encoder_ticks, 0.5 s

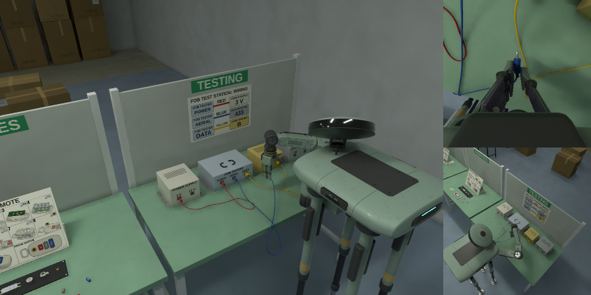R joints 68 103 -69 125 113 -98 36, 588 -16 907, 0 1 -100, 42 -91 -1, 12. Torso joints 574. Base. Camera -576 972 1966, 75 -44 -50, -52 -86 -2
2822,3218,1257,3467,3329,928,2458,12,574,0,0,2048

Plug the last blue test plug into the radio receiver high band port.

3024,3212,1230,3393,3291,917,2287,0,574,0,0,2048
